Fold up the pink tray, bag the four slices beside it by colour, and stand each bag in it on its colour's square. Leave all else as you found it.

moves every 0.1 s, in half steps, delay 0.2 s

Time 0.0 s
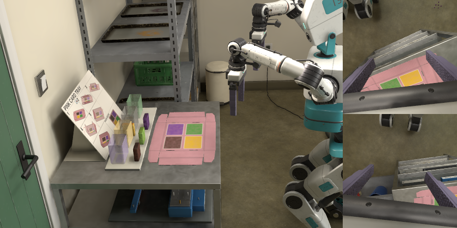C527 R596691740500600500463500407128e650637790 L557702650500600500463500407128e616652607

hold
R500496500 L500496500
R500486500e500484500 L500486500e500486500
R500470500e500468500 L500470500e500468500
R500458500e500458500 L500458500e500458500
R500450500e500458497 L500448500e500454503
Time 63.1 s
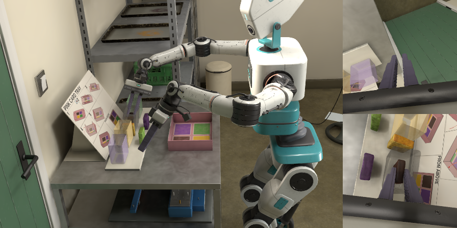C527 R435732700467586461406468508019e528666749 L458708589444582487483474405013e548650543

hold
hold
hold
hold
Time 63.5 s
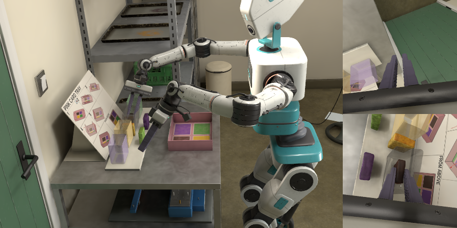C527 R435733700467586461406468507019e528666749 L458708589444582487483474405013e548650543

hold
hold
hold
hold
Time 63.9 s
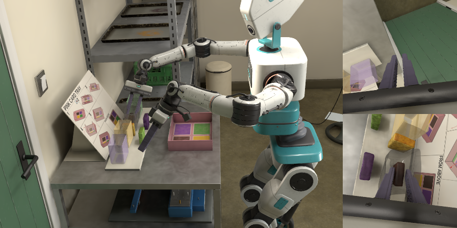C527 R435733700467586461406468507027e528666749 L458708589444582487483474405013e548650543

hold
R500476500 L492500541
R500450500e501466501 L482500583
R504430502 L479502600
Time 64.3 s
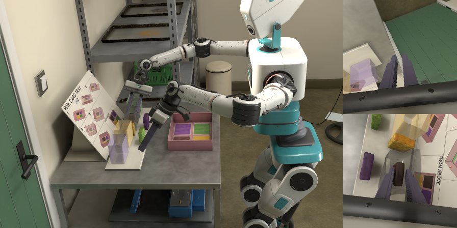C527 R435731700467586461406468507027e528666749 L457708592444582488483474405013e545650545

R511424500 L479500597e442478566
R521418505503502500500 L479500594e446476574
R532424519504504499504 L479500594
R545452545510506496500 L479500597
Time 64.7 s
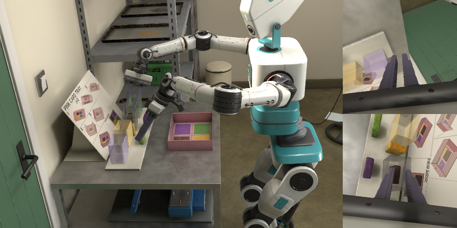C527 R437717700467586462406467507027e529658751 L453708610444582487483473405013e535646556

R555480567516508496508 L479500597
R557496578517508495500 L480500596
R559498579517508495503 L480500596e468496585
R559500579517510495500 L479502594e472498590
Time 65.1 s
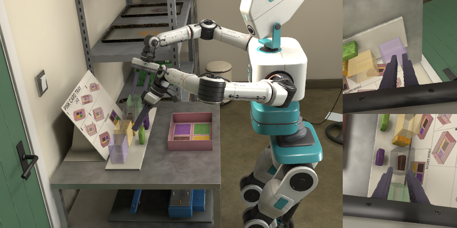C527 R447708711466590471406468510035e536648762 L448708631445582487483473405013e524644573

R559500579518510496504 L479500594e476504591
R559500579520510495500 L479500594e482508594
R559500579519510493504 L479500594
R559498579519510493500 L478504596
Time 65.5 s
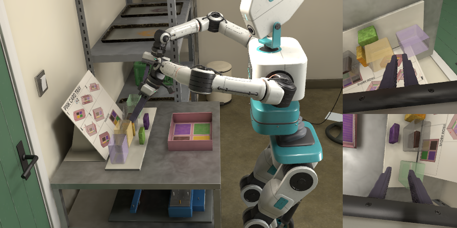C527 R460708729467593486406469512042e546642774 L443708652445582487483473405013e517644593

R553498574517508495500e542484529 L479510594
R533500546510504496500 L479524591
L482532583
R500502500 L489524549
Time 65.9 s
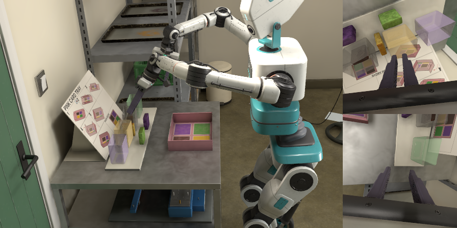C527 R472708745470595500406470515046e557639783 L438711675445582487483473405013e516650621

L495506515
L496498498
hold
hold
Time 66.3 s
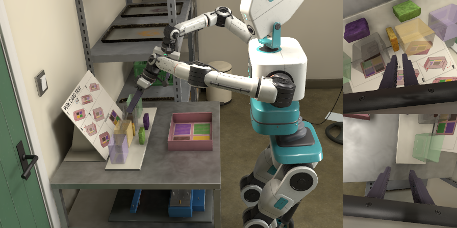C527 R472708745471596501406471515046e557639782 L437714682444582487483474405013e518654629

L500500500
hold
L497512500500498500500
L489538500500494500500
R500500500 L486556500500494500500
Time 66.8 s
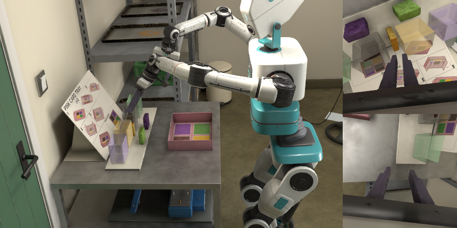C527 R472708745471596501405471515046e557639782 L437714682444582487483474405013e518654629

L492554497
L497538494500500500523
hold
hold
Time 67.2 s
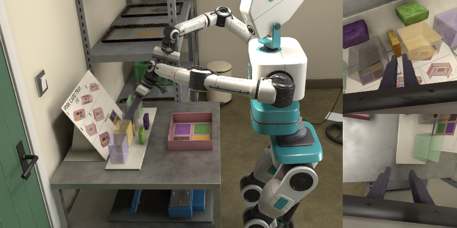C527 R472708745471596501405471515046e557639782 L435725681445582486486474405013e518661632

hold
L500500500
hold
L499508499e501496501
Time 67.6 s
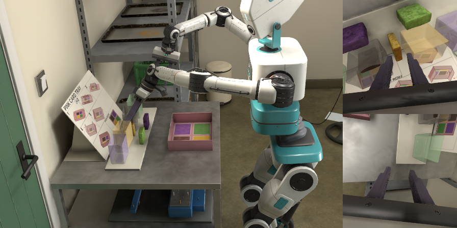C527 R472708745471596501406471515046e557639782 L435726681445582486486474405036e518662632

L499522499
L499530499
L500536497
L499528499501500501483
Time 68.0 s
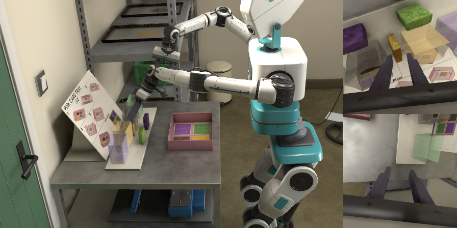C527 R472708745471596501406471515046e557639782 L434729681445582486486474405036e518663632

L500516500
hold
hold
hold
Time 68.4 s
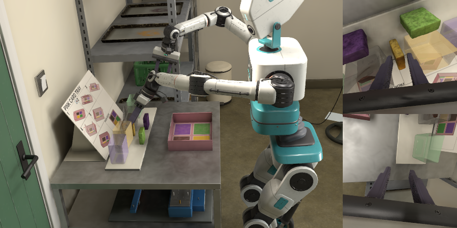C527 R472708745471596501406471515046e557639782 L434734680444582486486474404022e517665631

hold
L500500500
hold
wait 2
L500478500
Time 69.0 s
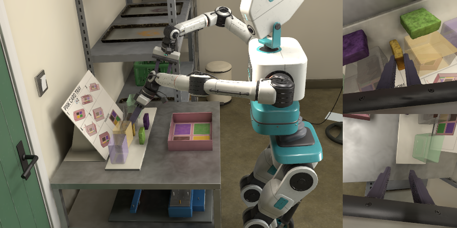C527 R472708745471596501405471515046e557639782 L434734680444582486486474404020e517665632

L500450500
L503422500
L507406499
L507400499499502499500e506446494
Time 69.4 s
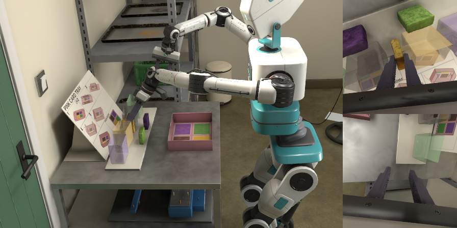C527 R472708745471596501405471515046e557639782 L435724680444582486486474405020e517660630

L506408497499506499500e507446490
L503438494497518500500
L497470489497530500500
L496490487496536498500
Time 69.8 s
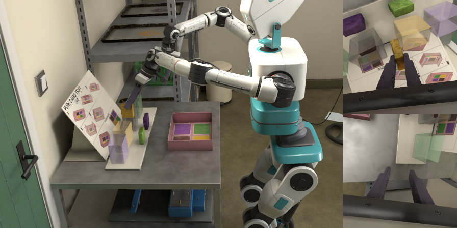C527 R472708745471596501405471515046e557639782 L436706680444582488482473405020e518651629

L495494489496536498500
L496498490497536500500
L495502489497536500500
L495504489496536498500
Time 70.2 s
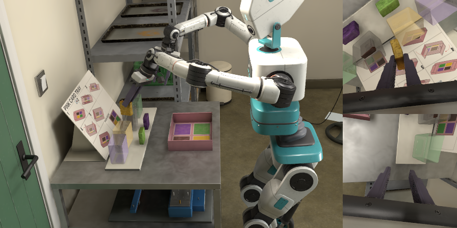C527 R472708745471596501405471515046e557639782 L435704678443582500458471414020e516648617

L496502490496534498500e498502460
L497502489497534500500e498502460
L496502487497536500500e498508460
L496504487496536498500e500514465
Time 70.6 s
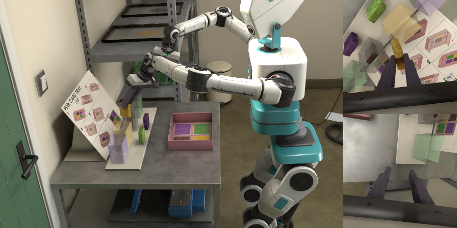C527 R472708745471596501406471515046e557639782 L434704675445583515434469432020e515649604

L497502489496536498500e501512469
L499502487496536498500
L498502486497536500500
L499504487497536500500
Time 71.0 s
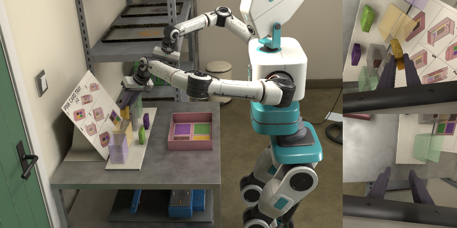C527 R472708745471596501406471515046e557639782 L434705672451584525419468451020e515651599

L499504487496536498500
L499502487496534498500
L499502487497534500500
L499502487496536501500
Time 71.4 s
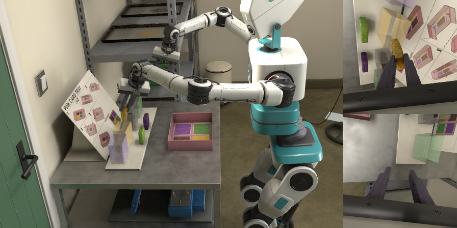C527 R472708745471596501405471515046e557639782 L433705669460585535409467475020e515654594

L500502486494536500500
L499502487496536498500
L499502487497534500500
L500502492497522500500
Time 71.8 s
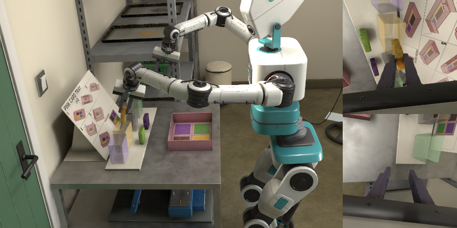C527 R472708745471596501406471515046e557639782 L433706666472586543405468504020e514658596

hold
hold
hold
L500500500
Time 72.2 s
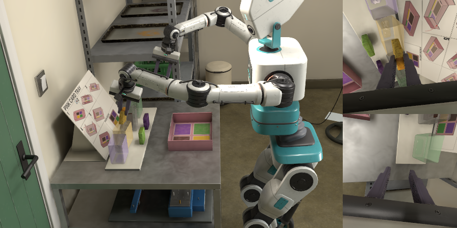C527 R472708745471596501406471515046e557639782 L433706665477587544406468514020e514659599

hold
hold
L496504487500508500500
L492510477500514500500
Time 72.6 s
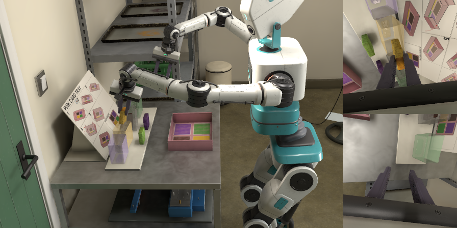C527 R472708745471596501405471515046e557639782 L433706665477587544406468514020e514659599

L492528483500510500500
L493544496
L493562501
Re500500500 L490572501e498530510
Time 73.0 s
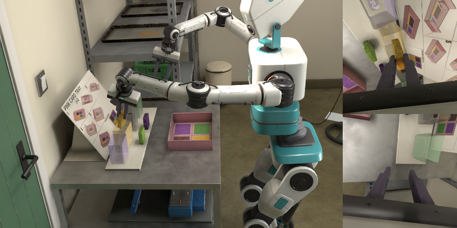C527 R472708745471596501405471515046e557639782 L432710662480587546407468520020e513660600

L492576500e498530510
L494570500
L496554501
L499538501500500500508
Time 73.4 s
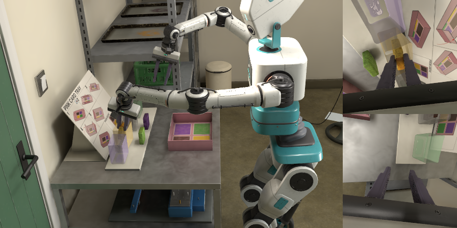C527 R472708745471596501405471515046e557639782 L430728662480587545407468520020e513669602

L499520501
L500510500
hold
L499502499
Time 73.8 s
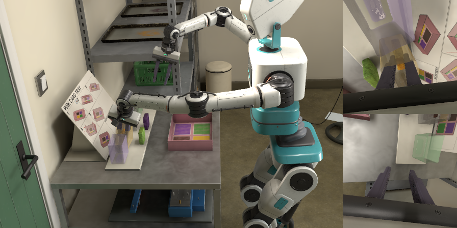C527 R472708745471596501406471515046e557639782 L430733662480587546407468520027e513672604

hold
hold
hold
hold
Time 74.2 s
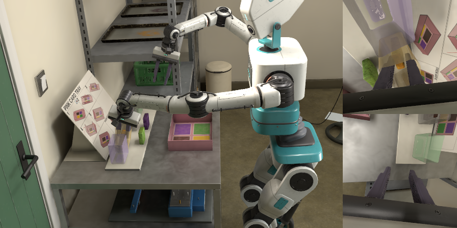C527 R472708745471596501406471515046e557639782 L430733662480587545407468520028e513672604

hold
hold
hold
R490504460 L500476500
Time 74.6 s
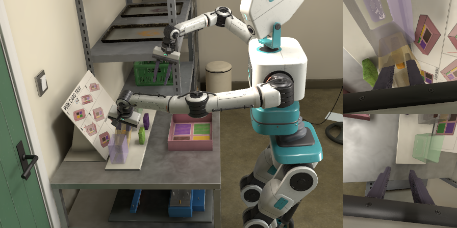C527 R472708745471596501405471515046e557639782 L430733662480587545407468520028e513672604

R478508422 L501450499
R476510405 L504430499
R476510407 L513424496
R476512407e452492435 L523418486497500500500e504454455
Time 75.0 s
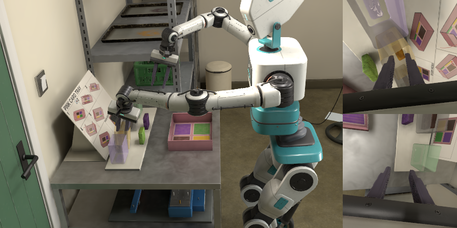C527 R468709732471596501405471515046e549638775 L430724662480587545407468520028e513668602

R476510407 L533424471496498501505
R476510407 L547450445490496501500
R474510406 L554480424484494501510
R476510407 L558496412483492500500
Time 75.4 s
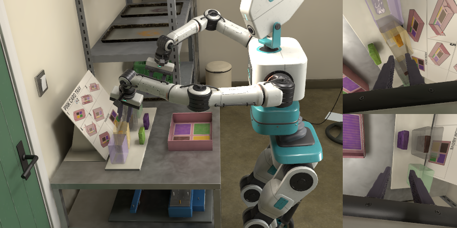C527 R463712712471596501405471515046e539637760 L437709655478588541407467520028e515659588

R476510407 L558500410482492498513e536482416
R476510407 L558500410480492499500e540480423
R474512409 L559500411482494501504e540480432
R476514410 L559500411480494499500
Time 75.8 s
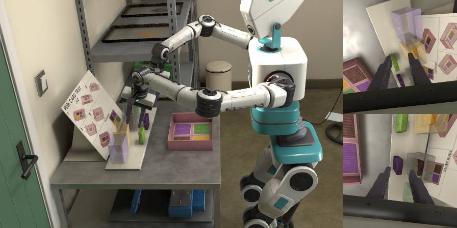C527 R458714691471596501405471515046e531640742 L450708636474593527407469518042e523655569

R476516410 L553498417483492500500
R477528412 L534500449490496498500
R478534419 L512502481
R484524451 L500502500497500497500
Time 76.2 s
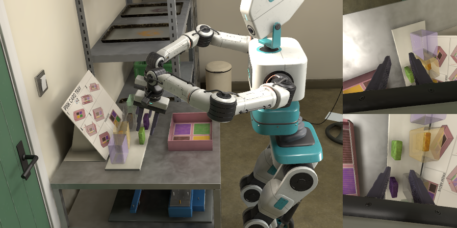C527 R453718671471596501405472515046e527647721 L461708620472595516406470517046e532653557

R495508486
R499498501
hold
R499504499
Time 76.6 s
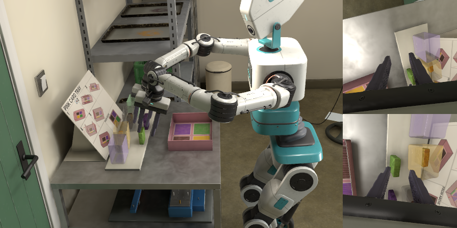C527 R451722665471596501405471515046e527651714 L461708620474595515406471517046e531653557

R501526499500494500500
R503548497500490500500
R501552499 L500500500
R500544500500498500473
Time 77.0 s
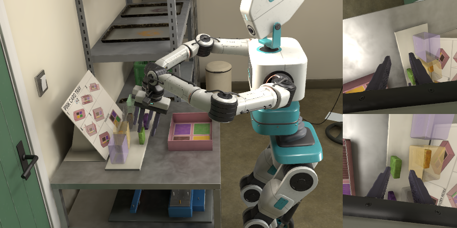C527 R451725665471596500405471512046e527652714 L461708620474595515406471517046e531653557

R500528500
R500512500
hold
hold
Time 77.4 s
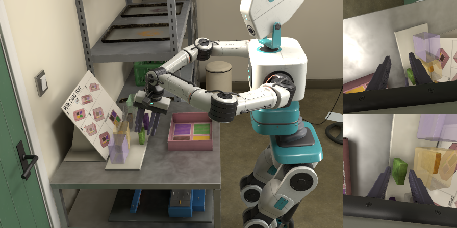C527 R451733665471596499405471510023e526657715 L461708620474595515406471517046e531653557

R500500500500500500497
hold
hold
hold
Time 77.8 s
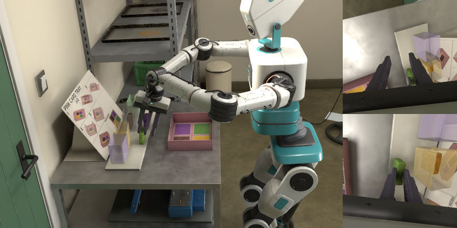C527 R451733664471596499405471510017e526657715 L461708620474595515406471517046e531653557

R500478500
R500450500
R500424503500500500503
R500412508
R500422535e509450530
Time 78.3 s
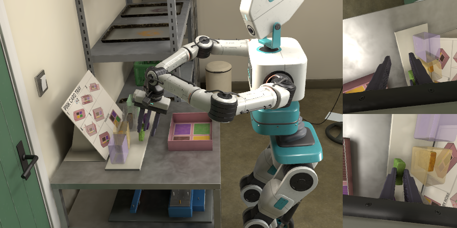C527 R451724665471596499405471510017e527652715 L461708620474595515406471517046e531653557

R503442564
R503464588500500500497
R505480595
R503486599500500500508
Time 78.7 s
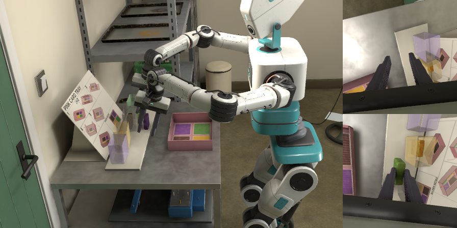C527 R452711674470595499405471510020e528644722 L461708620474595515406471517046e531653557

R503486599
R503486599501500499500
R504486598
R503488596
